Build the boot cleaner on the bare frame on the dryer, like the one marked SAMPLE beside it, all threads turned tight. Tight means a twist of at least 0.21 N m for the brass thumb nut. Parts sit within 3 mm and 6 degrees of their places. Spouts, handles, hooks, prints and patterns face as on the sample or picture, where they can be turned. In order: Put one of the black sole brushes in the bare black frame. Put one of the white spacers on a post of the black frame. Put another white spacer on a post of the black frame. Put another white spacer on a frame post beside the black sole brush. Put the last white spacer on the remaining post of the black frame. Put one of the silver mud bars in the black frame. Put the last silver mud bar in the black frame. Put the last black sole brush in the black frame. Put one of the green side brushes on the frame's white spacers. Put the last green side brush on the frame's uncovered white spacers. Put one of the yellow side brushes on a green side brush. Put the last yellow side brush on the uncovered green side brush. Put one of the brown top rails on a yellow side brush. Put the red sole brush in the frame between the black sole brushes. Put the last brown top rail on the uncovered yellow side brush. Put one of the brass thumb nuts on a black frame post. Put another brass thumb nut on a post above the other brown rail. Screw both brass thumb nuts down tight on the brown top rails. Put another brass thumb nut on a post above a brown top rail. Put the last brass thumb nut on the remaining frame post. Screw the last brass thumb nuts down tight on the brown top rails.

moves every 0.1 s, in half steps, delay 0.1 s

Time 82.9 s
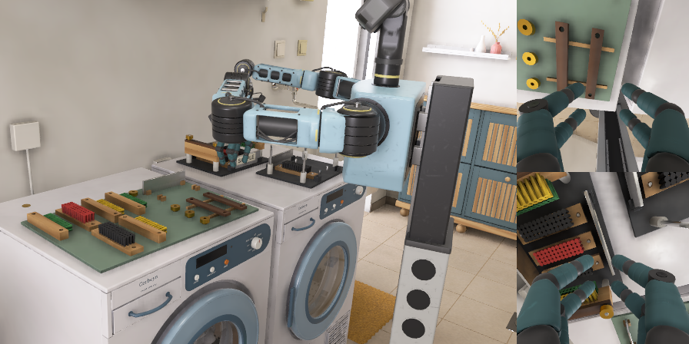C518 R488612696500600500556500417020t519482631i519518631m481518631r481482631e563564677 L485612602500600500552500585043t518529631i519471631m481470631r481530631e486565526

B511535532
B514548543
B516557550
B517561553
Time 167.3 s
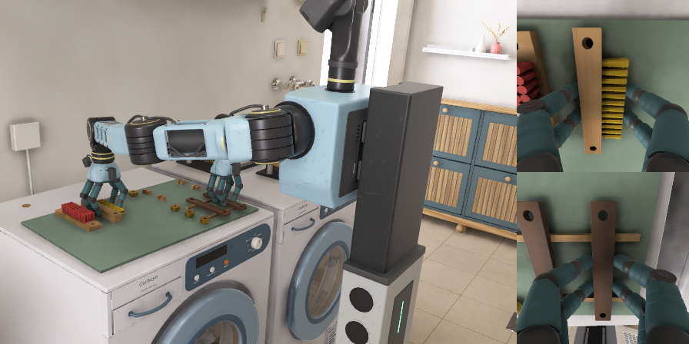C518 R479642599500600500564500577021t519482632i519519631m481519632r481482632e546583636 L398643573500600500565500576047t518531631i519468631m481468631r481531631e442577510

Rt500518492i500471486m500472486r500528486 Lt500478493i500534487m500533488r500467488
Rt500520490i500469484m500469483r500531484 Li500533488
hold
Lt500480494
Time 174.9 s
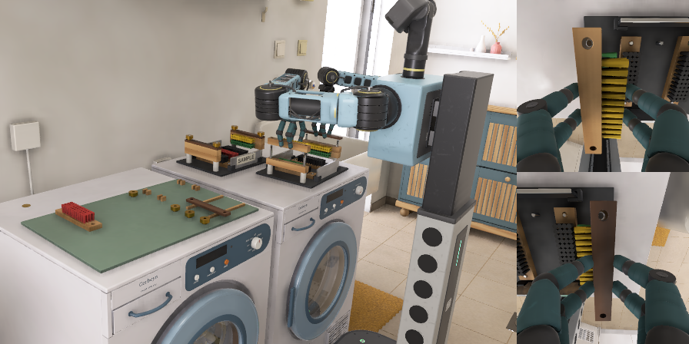C518 R566617723500600499556501583018t519484630i519517631m481517631r481483631e642571733 L532615673500600500557500582044t518529630i519470631m481470631r481530631e510568600

hold
R501500496 L499500496
R500502494 L499502496
R500506494 L499506496
R500508494 L501508496
R501514496 L501514496
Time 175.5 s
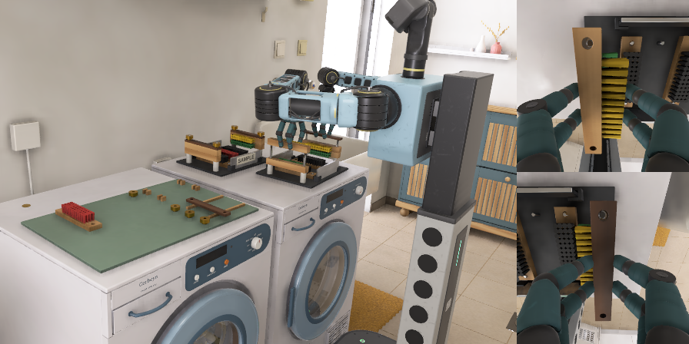C518 R566618722500600500556501583018t519484630i519517631m481517631r481483631e642571733 L532616673500600500557500582044t518529630i519470631m481470631r481530631e510568599

R501520498t500517493m500469483r500530484 L501520496
R501524498 L499524496
R501526498 L499526498
R499522498 L499522498
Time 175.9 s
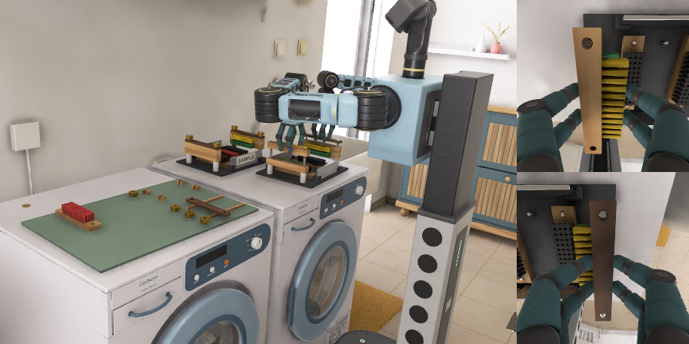C518 R566621722500600499556501583018t519484630i519517631m481517631r481483631e642572733 L532620672500600500557500582044t518529630i519470631m481470631r481530631e510570599

R501518498 L501518498
hold
R501504498
hold
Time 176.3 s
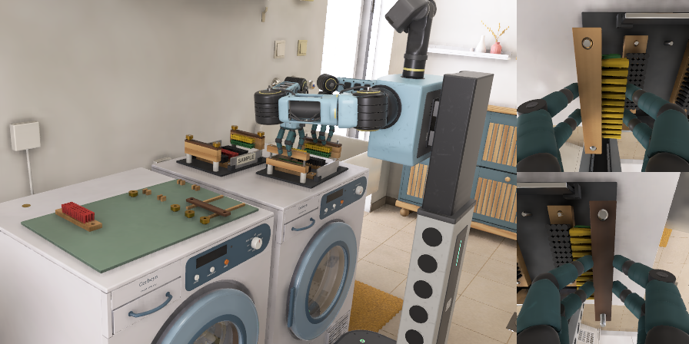C518 R566623722500600499556501583018t519484630i519517631m481517631r481483631e642573733 L532622672500600500557500582044t518529630i519470631m481470631r481530631e510571599

hold
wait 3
R501504498 L501502498
R501506498 L501506498
L501514498
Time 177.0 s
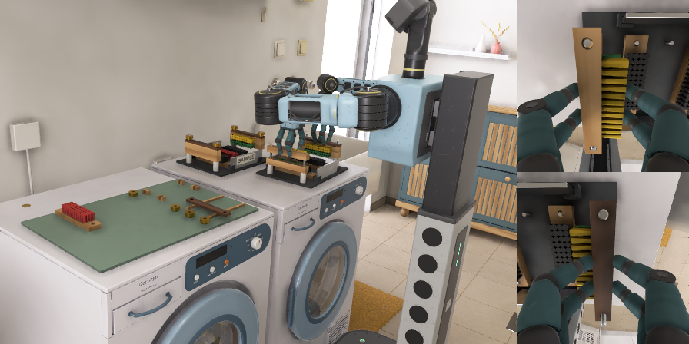C518 R566623722500600499556501583018t519484630i519517631m481517631r481483631e642573733 L532622672500600500557500582044t518529630i519470631m481470631r481530631e510571599

R502506499 L499520498
L500524500
L500524500
L502520499
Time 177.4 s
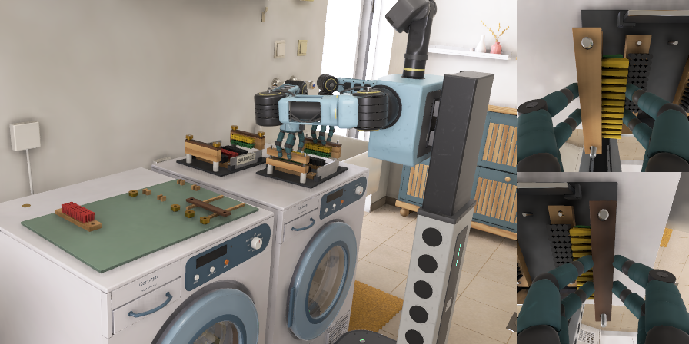C518 R566624722500600499556501583018t519484630i519517631m481517631r481483630e642573733 L532626672500600500557500582044t518529630i519470631m481470631r481530631e510573599

Rt500513495i500476488m500476488r500523489 L502516499t500485497i500526492m500525492r500476493
Rt500505499i500491497m500491497r500508497 Lt500495499i500509498m500509498r500491498
Rt500499500i500501500m500501500r500499500 Lt500501500i500499500m500499500r500501500
Rt500497500i500503500m500503500r500497500 Lt500503500i500497500m500497500r500503500
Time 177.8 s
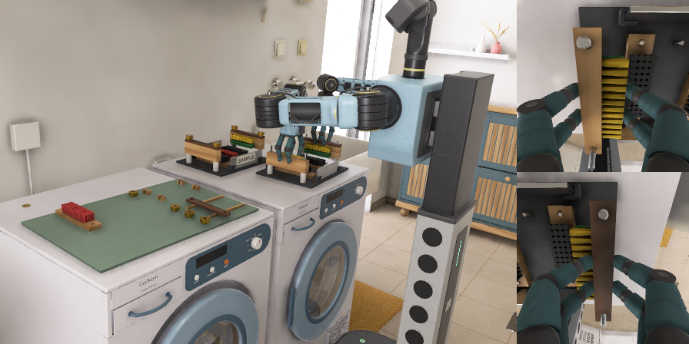C518 R566624722499600499556501583019t519483630i519518631m481518631r481483630e642573733 L532628672500600500557500582045t518530630i519469631m481469631r481530631e510574599

Rt500495500i500504500m500504500r500495500 Lt500505500i500495500m500495500r500505500
Rt500493501i500505500m500505500r500493501 Lt500505500i500495500m500495500r500505500
Rt500492501r500492501 Li500497500m500497500
Rt500492502i500502500r500491502
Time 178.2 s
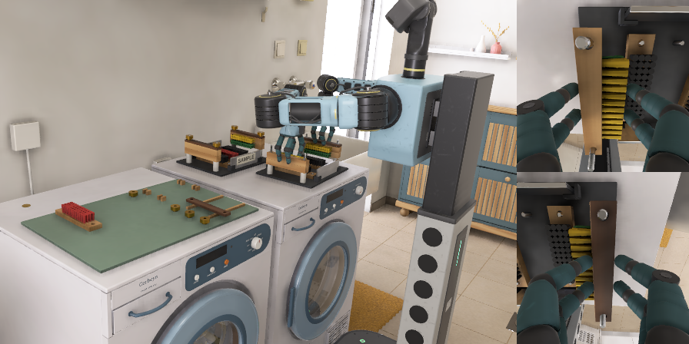C518 R566624722499600499556501583027t519480630i519523631m481523631r481480630e642573733 L532628673500600500557500582055t518535630i519464631m481464631r481535631e510574599

Rt500492502r500492502
Rr500492502
Rt500494501
Rt500495501
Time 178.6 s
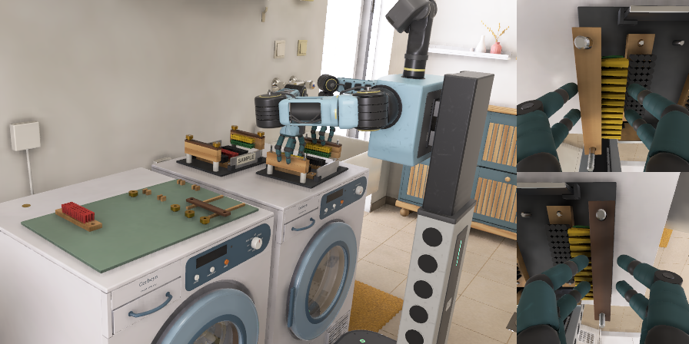C518 R566624722499600499556501583034t519475631i519524631m481525631r481475631e642573733 L532628673500600500557500582057t518536630i519464631m481464631r481536631e510574599

hold
Rt500498501i500499500m500498500r500498501
Rt500504499i500494499m500493498r500506499
Rt500507498i500489497m500489497r500511497
Ri500491498m500492498r500510498
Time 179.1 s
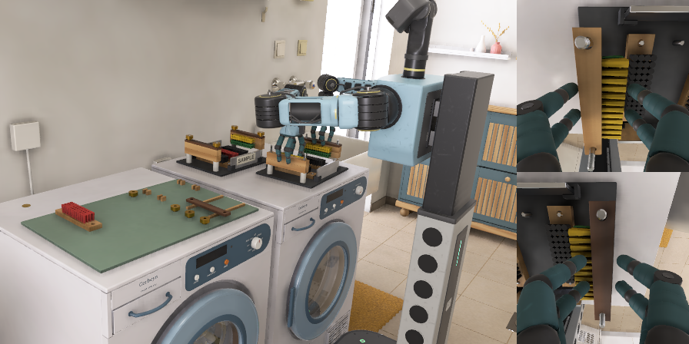C518 R566624722499600499556501583031t519475631i519522631m481521631r481476631e642573733 L532628672500600500557500582057t518536630i519464631m481464631r481536631e510574599

Rt500504499i500496499r500506499 L499500498
Rt500501501i500499500m500498500r500501501 L499500498
Rt500499501m500500501r500500501
Rt500498501i500501501m500501501r500499501
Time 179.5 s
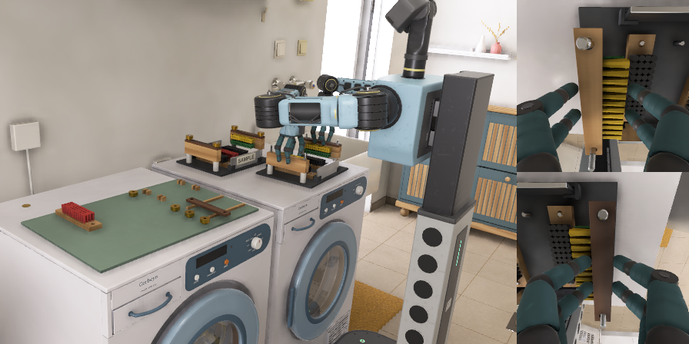C518 R566624722499600499556501583024t519479630i519519630m481519631r481480630e642573733 L532628672500600500557500582057t518536630i519464631m481464631r481536631e510574599

Ri500501500m500501500
Rt500497501i500502501m500501500r500498501
Ri500502500m500501500
R501498498i500503500m500503500r500497501 L499492498
R501484498m500503500 L499480498
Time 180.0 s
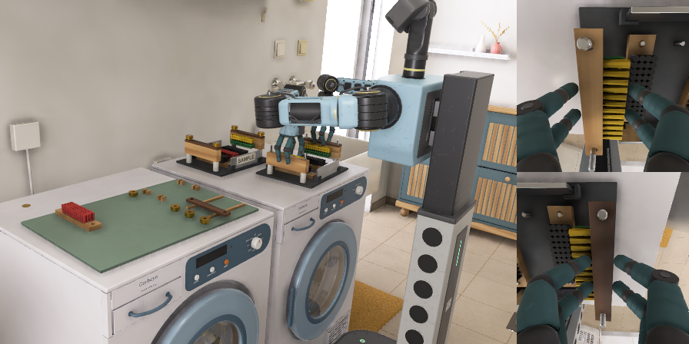C518 R566624722500600499556501583027t519479630i519521631m481520631r481480630e642573733 L532628672500600500557500582057t518536630i519464631m481464631r481536631e510574599

R499464496 L499456496
R498440494502500499500r500498500 L496430495
R494436485i500501500m500501500 L482418488t500495500i500505500m500505500r500495500
R483448471t500499500i500502500m500502500r500498500 L457424479
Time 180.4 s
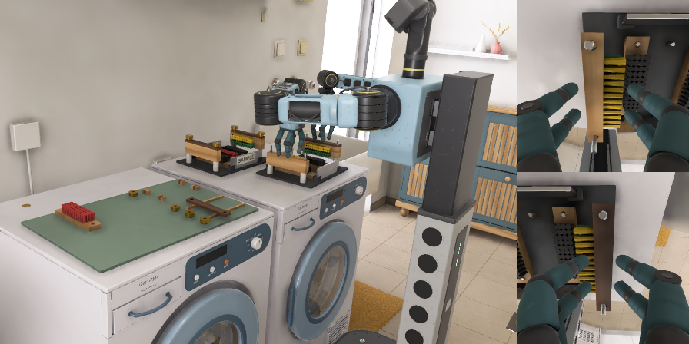C518 R566617722500600500556500583030t519477631i519523631m481523631r481477631e641571733 L531619672500600500557500582055t518536630i519464631m481464631r481536631e510570598

R471470456502498499500t500498500m500502500r500498500 L427444469500498500500i500505500m500505500r500495500
R459486445i500502500m500502500r500498500 L399468458
R452494435 L382488451500498500500t500491499i500513498m500513498r500487498
R451498431 L376496446500498500500t500497500i500505499m500505499r500495499
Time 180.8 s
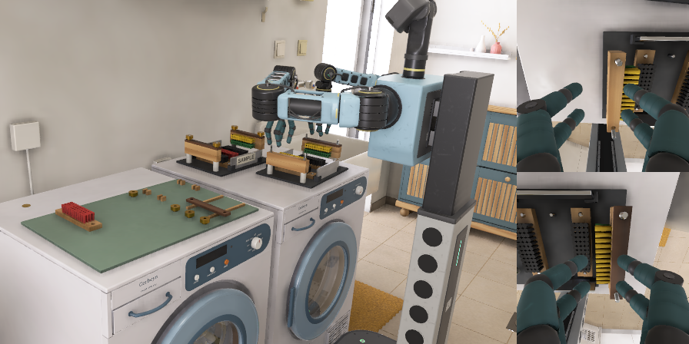C518 R559613713500600501556499583035t519475631i519525631m481525631r481475631e634570733 L514612666500600500556500583038t518528630i519473630m481474630r481527630e507567591

R450498429 L374500447t500491499i500514497m500514497r500486497
R453498430500498500500 L374498447t500503501i500496501m500495501r500504501
R453498430 L374500447501498502500i500494501
R451500431 L374498447501496502500m500492502r500508502
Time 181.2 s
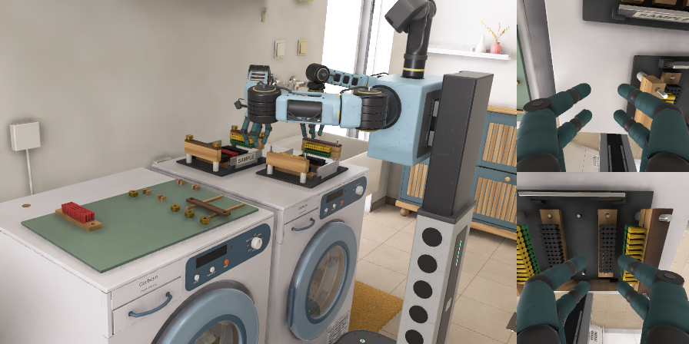C518 R552613703501600501555499584035t519475631i519525631m481525631r481475631e623571730 L496612658501600501556499583037t518528631i519475630m481474630r481525630e505567582

R451500431 L374500447
R451500431 L375498449
R453498432 L377498448499498502500
R453498432499498502500 L379498449
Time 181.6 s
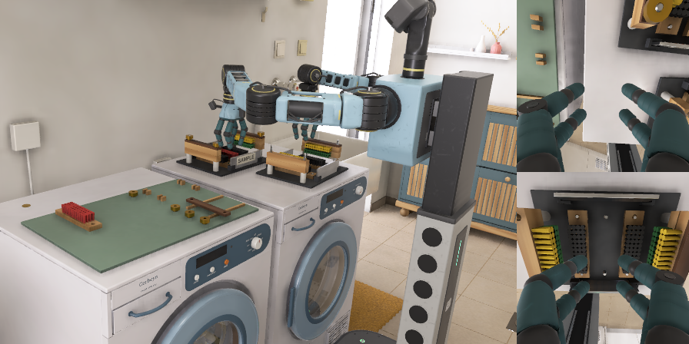C518 R544613693501600501555499584035t519475631i519525631m481525631r481475631e612571725 L476612650501600501555499584043t518529631i519471631m481471631r481529631e504566579

R460498441 L394498456499498502500
R468500453 L417498465501498502500
R481500470 L446500478
R491500484500500500500
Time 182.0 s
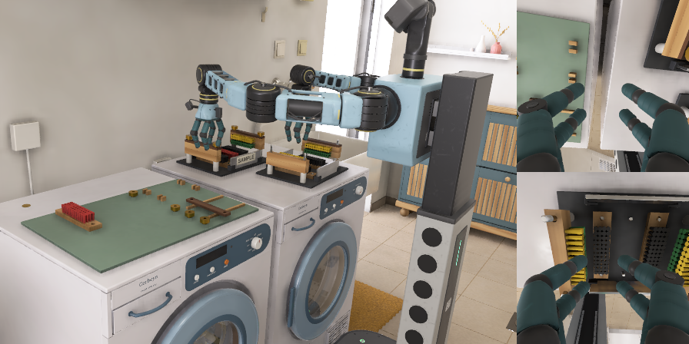C518 R538613684500600500554500584035t519475631i519525631m481525631r481475631e604571721 L459612643501600501554499584043t518529631i519471631m481471631r481529631e505565581

L493498496
hold
hold
hold
hold
